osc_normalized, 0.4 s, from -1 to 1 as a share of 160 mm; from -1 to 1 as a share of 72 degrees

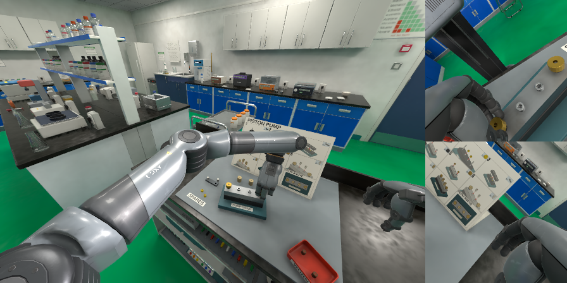R 515 -281 225, 0 0 -100, 100 0 0, 57, tips 17 10 124, 27 83 125, 6 84 125, -16 84 121. L 569 10 109, 12 -2 -99, 99 -6 12, 15, tips 16 -30 124, 25 -61 124, 6 -62 124, -13 -40 59. Base. Camera 133 36 583, 78 34 -52, 40 -92 0

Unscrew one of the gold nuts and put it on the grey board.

[0.000, 0.000, 0.000, 0.000, 0.000, 0.000, -0.19, 0.000, 0.000, 0.000, 0.000, 0.000, 0.000, 0.000, 0.000, 0.000, 0.000, 0.000, 0.000, -0.010, -0.015, 0.001, -0.005, 0.009, 0.658, 1.00, 0.000, 0.000, 0.000, 0.000, 0.000, 0.000, 0.000, 0.000, 0.000, 0.000, -0.003, -0.006, 0.000, 0.000, 0.000]
